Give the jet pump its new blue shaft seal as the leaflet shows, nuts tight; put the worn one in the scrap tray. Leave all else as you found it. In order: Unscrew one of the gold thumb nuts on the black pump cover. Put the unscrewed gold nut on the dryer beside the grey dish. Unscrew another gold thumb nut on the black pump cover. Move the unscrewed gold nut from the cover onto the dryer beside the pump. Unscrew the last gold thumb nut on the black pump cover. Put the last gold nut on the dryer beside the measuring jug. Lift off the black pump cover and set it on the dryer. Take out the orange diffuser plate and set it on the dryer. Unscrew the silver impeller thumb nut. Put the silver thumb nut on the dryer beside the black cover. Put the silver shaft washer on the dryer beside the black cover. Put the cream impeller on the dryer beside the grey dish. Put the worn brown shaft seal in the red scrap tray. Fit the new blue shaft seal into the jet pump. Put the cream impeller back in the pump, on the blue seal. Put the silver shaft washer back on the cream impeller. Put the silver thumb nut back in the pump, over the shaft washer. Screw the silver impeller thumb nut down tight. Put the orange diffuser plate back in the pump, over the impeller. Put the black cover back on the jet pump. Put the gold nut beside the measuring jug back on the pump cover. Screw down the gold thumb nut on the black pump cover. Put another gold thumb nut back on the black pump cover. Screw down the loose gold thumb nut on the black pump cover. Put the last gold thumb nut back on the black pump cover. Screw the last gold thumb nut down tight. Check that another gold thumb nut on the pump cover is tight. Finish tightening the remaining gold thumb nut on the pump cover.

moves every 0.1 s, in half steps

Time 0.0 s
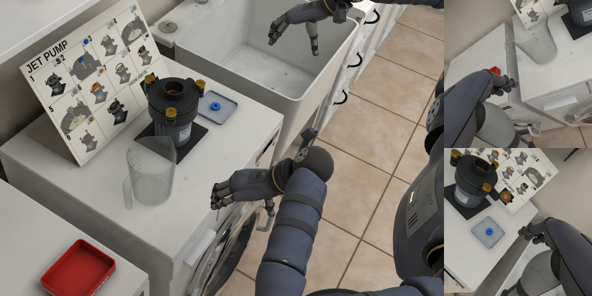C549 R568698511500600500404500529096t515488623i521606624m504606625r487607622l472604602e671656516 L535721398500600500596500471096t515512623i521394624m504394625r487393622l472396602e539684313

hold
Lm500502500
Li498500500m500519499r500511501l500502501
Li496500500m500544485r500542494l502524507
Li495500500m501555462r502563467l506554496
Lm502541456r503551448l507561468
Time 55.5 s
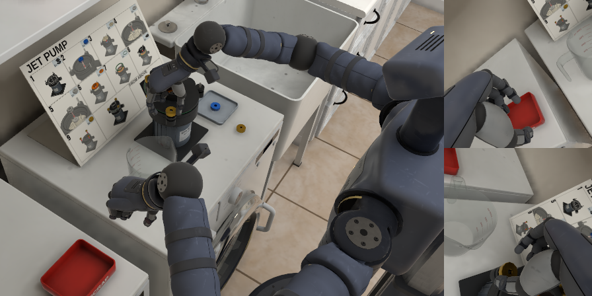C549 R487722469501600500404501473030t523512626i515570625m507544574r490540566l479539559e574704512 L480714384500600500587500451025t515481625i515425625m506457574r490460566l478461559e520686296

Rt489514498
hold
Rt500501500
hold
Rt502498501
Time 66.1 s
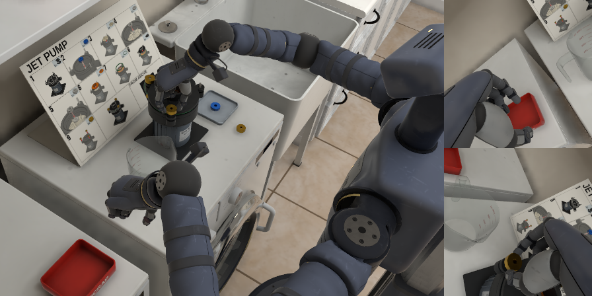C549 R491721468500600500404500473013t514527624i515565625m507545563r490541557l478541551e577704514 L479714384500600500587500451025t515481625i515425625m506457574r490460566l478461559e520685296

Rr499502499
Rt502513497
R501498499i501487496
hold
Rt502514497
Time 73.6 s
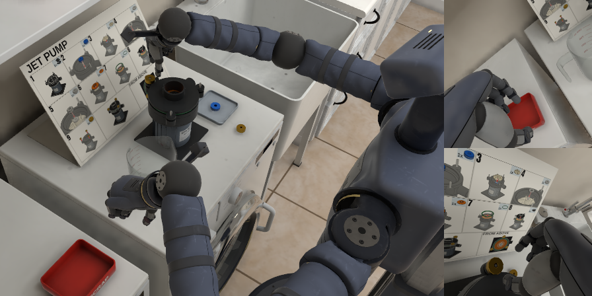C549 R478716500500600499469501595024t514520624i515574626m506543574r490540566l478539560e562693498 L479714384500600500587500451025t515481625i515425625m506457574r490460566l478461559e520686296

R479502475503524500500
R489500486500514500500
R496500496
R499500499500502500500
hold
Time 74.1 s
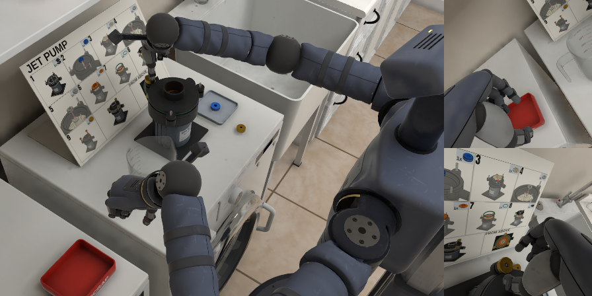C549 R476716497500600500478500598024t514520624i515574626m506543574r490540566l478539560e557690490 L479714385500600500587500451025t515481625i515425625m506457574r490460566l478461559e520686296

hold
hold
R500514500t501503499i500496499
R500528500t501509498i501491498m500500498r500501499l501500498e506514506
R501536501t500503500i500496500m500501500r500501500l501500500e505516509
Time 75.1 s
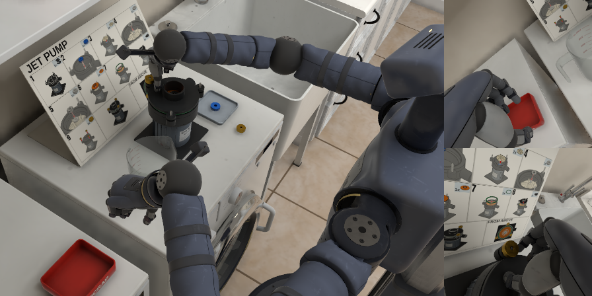C549 R479723494500600500479500598022t515523624i514575626m506543574r490540566l479539560e560694494 L479714385500600500587500451025t515481625i515425625m506457574r490460566l478461559e520686296

R455498485i501496499e476468454
R449498485i502493500e473464448
R457498516i502489500e485462467 L497502497e500504500
R476496556i502489499e499464493 Le503498500
R510496557i500498500e518478536
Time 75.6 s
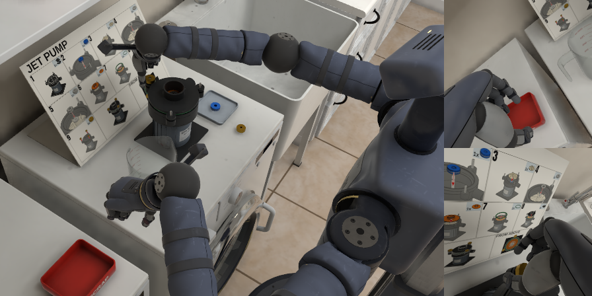C549 R470723499501600500478500598019t515522625i516568625m506544574r490540566l479539560e555685485 L479714384500600500587500451025t515481625i515425625m506457574r490460566l478461559e520686296

R536498532i500502500e527498560
R546500517i499503500e532508566
R548500512t493503499e530514557
R542500480t493507499e516512532
R525500445t494509498e501510501 L503498506
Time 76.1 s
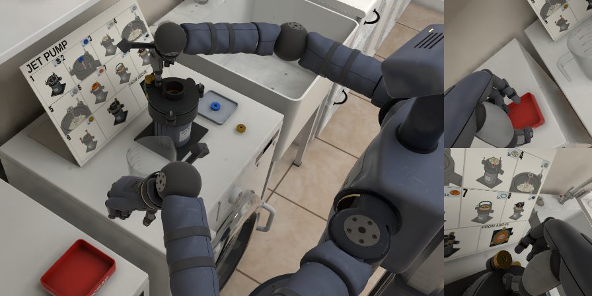C549 R481723498500600500478500598021t515522624i515571625m506544574r490540566l479539560e562687499 L479714385500600500587500451025t515481625i515425625m506457574r490460566l478461559e520686296

R493500449t499503500e485502473 L500500503
R465498472t501500500e474490456
R452498482
R449500485t501499500i502494499e474480441
R459500518i502489499e487480460 L499502496
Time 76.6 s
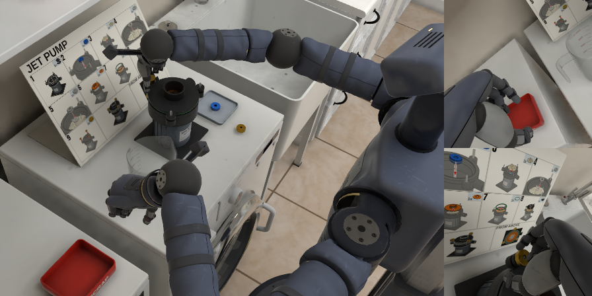C549 R472724493501600500478500598021t515523624i515574625m506544574r490540566l479539560e556685488 L479714385500600500587500451025t515481625i515425625m506457574r490460566l478461559e520686296

R476496556i502489499e496488487
R507496554i500498500e512498527
R535498531i500501500e530504560 L503498506
R548500518e537504570
R549502514t494502500
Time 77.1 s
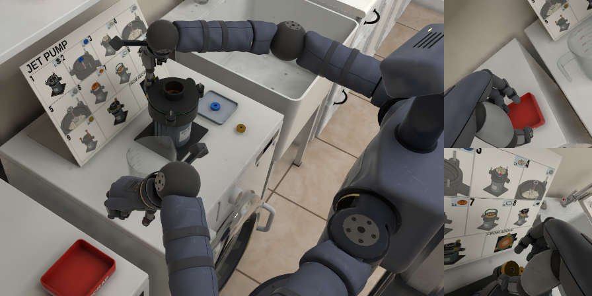C549 R476723500500600500478500597027t521516625i516570625m506544574r490540566l479539560e560683495 L479714384500600500587500451025t515481625i515425625m506457574r490460566l478461559e520686296

R540502481t493507499
R525502445t494509499 L501498504
R494500448t499503500
R465500472t501500500
R451498483i500499500
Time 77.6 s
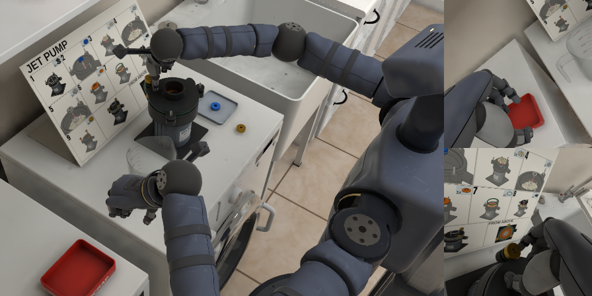C549 R477723494501600500479500598023t514523624i513578626m506544574r490540566l479539560e560684494 L479714385500600500587500451025t515481625i515425625m506457574r490460566l478461559e520686296

R449500485i502493500e473484440
R459500518i502490500e485478459 L499502496
R476498556i501490499
R509496555i500498499
R536500529i500501500 L503496506
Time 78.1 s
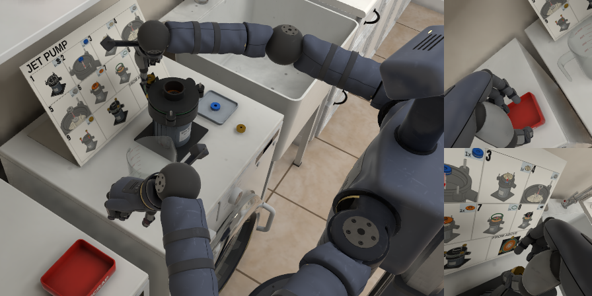C549 R472723500500600500478500597019t518522624i515569625m506544574r490540566l479539560e556681488 L479714384500600500587500451025t515481625i515425625m506457574r490460566l478461559e520686296

R548500518
R548500515t494502500 L501500501
R540502481
R527502447t494509499
R494502448t498503500
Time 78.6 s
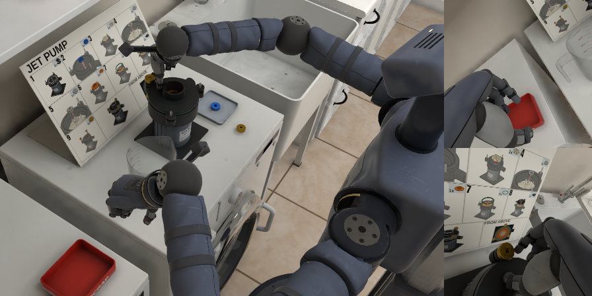C549 R481723495500600500478500598019t514523624i516571625m506544574r490540566l479539560e562682499 L479714385500600500587500451025t515481625i515425625m506457574r490460566l478461559e520686296

R465500472t500501500
R452500482t502499500i500499500
R451500486i502493499
R459500518i502489499 L497500497
R475498555i501490499
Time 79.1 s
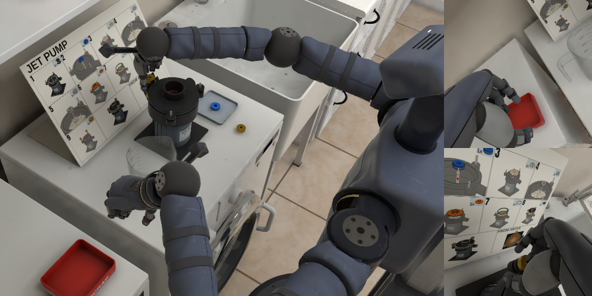C549 R471723494501600500478500598020t515523624i515571625m506544574r490540566l479539560e556682486 L479714384500600500587500451025t515481625i515425625m506457574r490460566l478461559e520686296

R507498554i500498500
R535500531i500501500e531498562 L503498506
R548502518e537498570
R549500514t494502500
R542502480i499501500 L503500500
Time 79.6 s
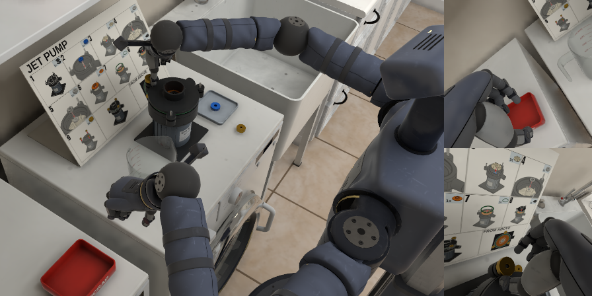C549 R479723501500600500478500598024t517519625i516570625m506544574r490540566l479539560e561682497 L479714384500600500587500451025t515481625i515425625m506457574r490460566l478461559e520686296

R527502447t493509499
R496500449t498503499
R467498474t501500500
R451498483
R449500485i502493500
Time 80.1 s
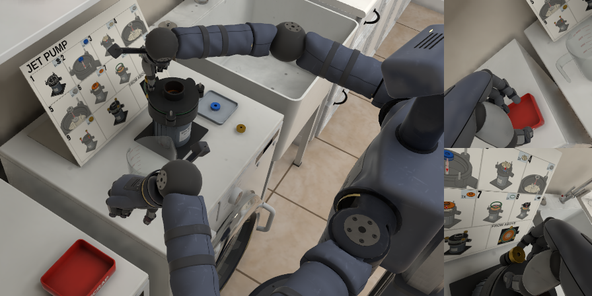C549 R474723493501600500479500598024t515523625i513579626m506544574r490540566l479539560e558682491 L479714385500600500587500451025t515481625i515425625m506457574r490460566l478461559e520686296

R459500518i502490499
R476500556i502490499 L500500494
R507498554i500498500
R536500529i500501500 L503498506
R548500518e537498570
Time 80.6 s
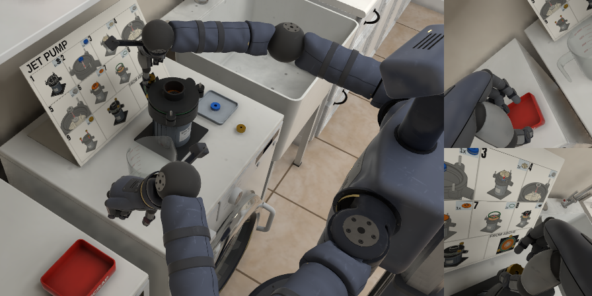C549 R474723500500600500478500597023t521519625i516570625m506544574r490540566l479539560e558682491 L479714384500600500587500451025t515481625i515425625m506457574r490460566l478461559e520686296

R548500515t494502499e535494560
R540500481t493507499
R528502446t494509498
R494500448t499503499
R465500472t501500500
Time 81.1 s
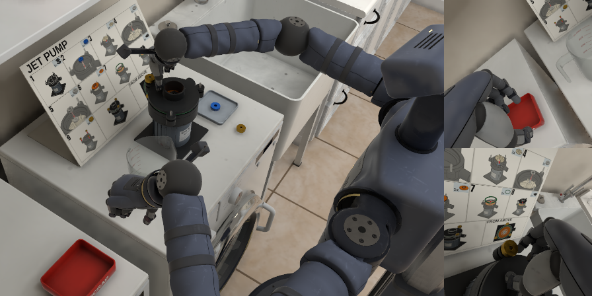C549 R480723494500600500479500598020t514524624i514574625m506544574r490540566l479539560e561682497 L479714385500600500587500451025t515481625i515425625m506457574r490460566l478461559e520686296

R451500483i500499500
R451500486i502493500
R459500518i502489500
R476498556i501490499 L502500496
R507498554i500498499
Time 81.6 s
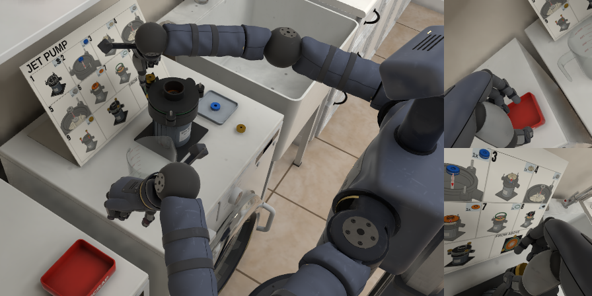C549 R470723499501600500478500598019t515523624i515569625m506544574r490540566l479539560e555681485 L479714384500600500587500451025t515481625i515425625m506457574r490460566l478461559e520686296

R536500532i500501500 L503498506
R548500518
R548500521t494502500
R532502519t493507499
R515502516t494510499
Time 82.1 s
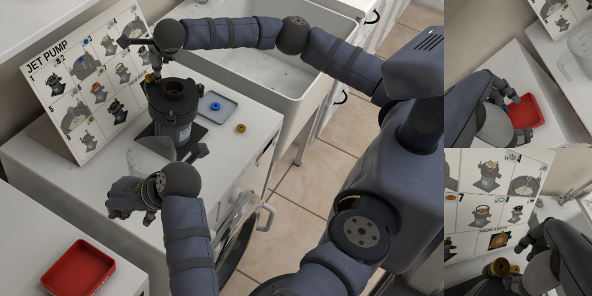C549 R479723503500600500478500598021t515521624i516570625m506544574r490540566l479539560e563682499 L479714384500600500587500451025t515481625i515425625m506457574r490460566l478461559e520686296

Ri499501500
R497500497t500501500
R499498487t502498500
R508498459e497490494
R513498432
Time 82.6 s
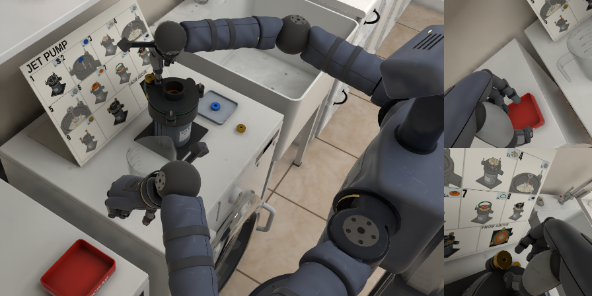C549 R480723498500600500478500598020t515523624i515571625m506544574r490540566l479539560e563682499 L479714385500600500587500451025t515481625i515425625m506457574r490460566l478461559e520686296

R494500448
R468500478
R452500488i501498500
R448502486i502493499
R459502517i503489499 L497502494
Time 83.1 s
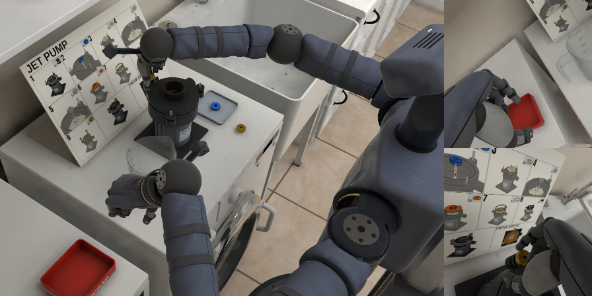C549 R473723493501600500479500598023t515523624i514577626m506544574r490540566l479539560e557681488 L479714385500600500587500451025t515481625i515425625m506457574r490460566l478461559e520686296

R476498556i502490499 L500500494
R510498557i500499500
R537500531
R548500518i499502500
R546500514t493503500
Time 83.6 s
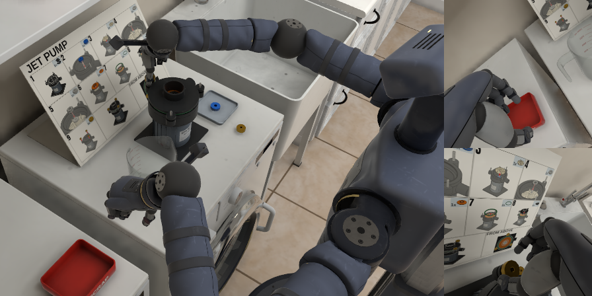C549 R476722500500600500478500597027t520515625i515570625m506544574r490540566l479539560e560682495 L479714384500600500587500451025t515481625i515425625m506457574r490460566l478461559e520686296

R539500480
R527502447t494509499e506494506 L503498506
R496502449t499503500e484492474 L500500503
R467500474t501500500
R452500482
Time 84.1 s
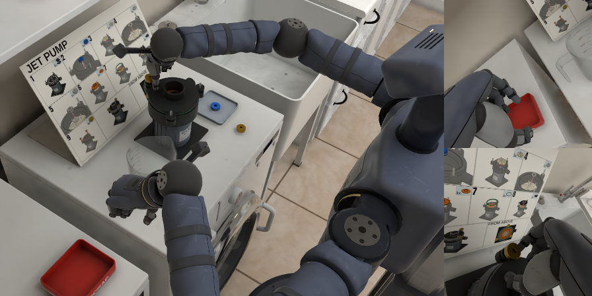C549 R479723494500600500479500598021t514524624i513576626m506544574r490540566l479539560e560681495 L479714385500600500587500451025t515481625i515425625m506457574r490460566l478461559e520686296

R449500485
R459500518i502490500 L497500497
R476498556i502490499
R507498554i500498500
R536500529 L503498506
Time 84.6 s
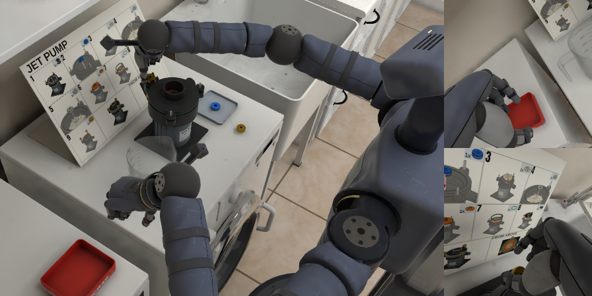C549 R472722500500600500478500597020t518522625i516569625m506544574r490540566l479539560e556681488 L479714384500600500587500451025t515481625i515425625m506457574r490460566l478461559e520686296

R548500518i499502500
R548502515 L503500500
R540502481t493507499
R527502447t495509499e506496506 L503498506
R494500448t499503499 L500500503
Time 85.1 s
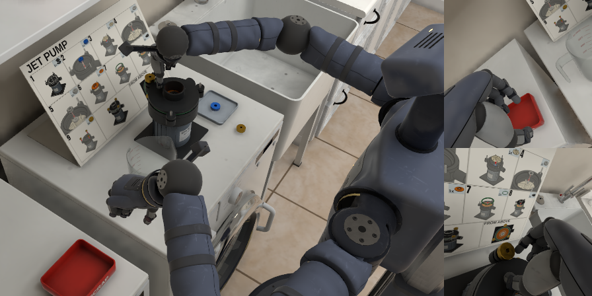C549 R481723495500600500478500598019t514524624i515571625m506544574r490540566l479539560e562682499 L479714385500600500587500451025t515481625i515425625m506457574r490460566l478461559e520686296

R465498472t501500500
R454500483
R452502485i502493500
R461500518i501490499 L499500496
R478498558i501492499
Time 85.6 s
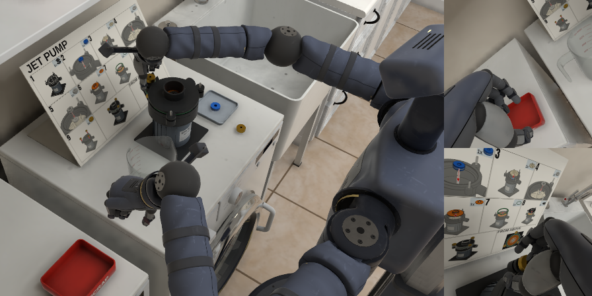C549 R470723495501600500478500598019t515523624i515570625m506544574r490540566l479539560e556681486 L479714384500600500587500451025t515481625i515425625m506457574r490460566l478461559e520686296

R509498555i500499500 L503498500
R535500531
R546500517 L501500504
R546500514i500501500
R539502480t495509499
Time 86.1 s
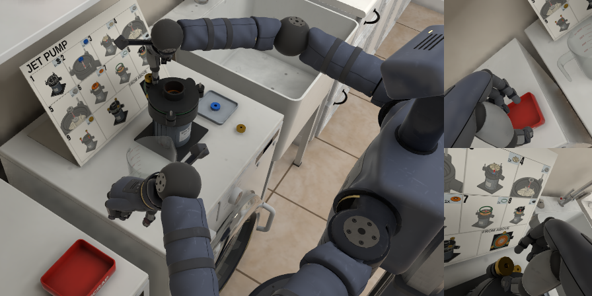C549 R479722501500600500478500598023t515520625i515571625m506544574r490540566l479539560e562682498 L479714384500600500587500451025t515481625i515425625m506457574r490460566l478461559e520686296

R524502444t498508499e503496503
R494500448t500502500 L499500501
R467498474
R454500483t501499500
R452502485i501492499
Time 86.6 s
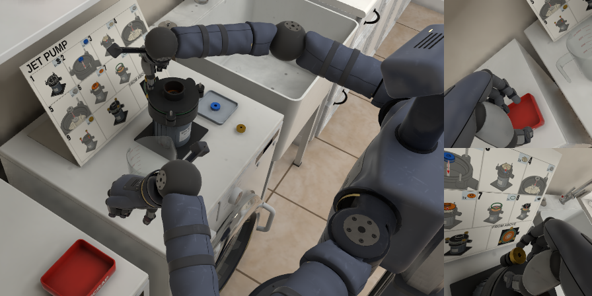C549 R474722493500600500479500598023t515523624i515578626m506544574r490540566l479539560e558681491 L479714385500600500587500451025t515481625i515425625m506457574r490460566l478461559e520686296

R461500518i501489499 L500500497
R478498558i500493499
R510498557i500499500
R536500529i500501500 L503498506
R546500517
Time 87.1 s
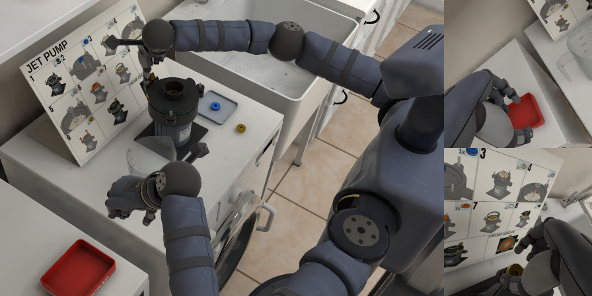C549 R474722500500600500478500597025t519517625i515570625m506544574r490540566l479539560e558681491 L479714384500600500587500451025t515481625i515425625m506457574r490460566l478461559e520686296

R546502514
R539502480t496508499e522500534
R523502443t498508499e501498501
R493500446t500502500e485494473
R467500471t501500500
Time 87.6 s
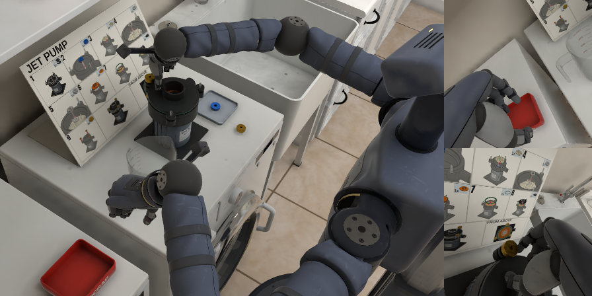C549 R479722494500600500479500598020t514524624i514575625m506544574r490540566l479539560e561681497 L479714385500600500587500451025t515481625i515425625m506457574r490460566l478461559e520686296

R454498483t501498500
R451500486
R460500519i501489499 L497502497
R478498558
R510498557i500499500
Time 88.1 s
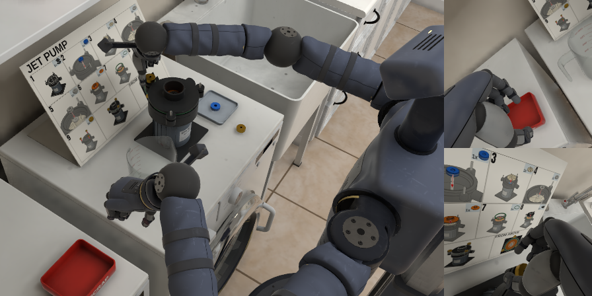C549 R470722499501600500478500598019t515522624i515569625m506544574r490540566l479539560e555681485 L479714384500600500587500451025t515481625i515425625m506457574r490460566l478461559e520686296

R536500532 L503498506
R546500517
R543502517t496505500i500501500
R518502499t496509499
R491502476t499509499
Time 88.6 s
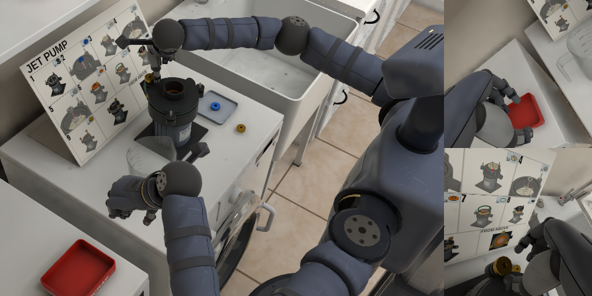C549 R478722500500600500478500598021t513522624i516571625m506544574r490540566l479539560e562682498 L479714385500600500587500451025t515481625i515425625m506457574r490460566l478461559e520686296

R479502470
R486502480t501504500
R495500491
Rt501498500
Rt501497500
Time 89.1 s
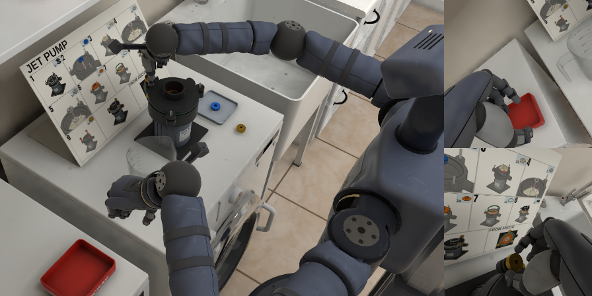C549 R475723497500600500478500598017t514526624i516571625m506544574r490540566l479539560e559682493 L479714384500600500587500451025t515481625i515425625m506457574r490460566l478461559e520686296

hold
R500500497
hold
Rt500503500i499497500
Rt500504500i499496500
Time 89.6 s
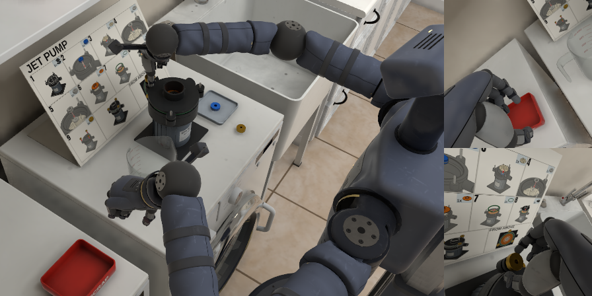C549 R475723497500600500478500598017t515525624i515570625m506544574r490540566l479539560e559682493 L479714384500600500587500451025t515481625i515425625m506457574r490460566l478461559e520686296

hold
Rt500503500i500496500
Rt500503500i500495500
hold
Rt500499500i500498499
Rt500506499i501493498m500500499r500500499l500500499
Rt501513497i502487496m500500497r500500497l501500497
Rt502517495i503483495
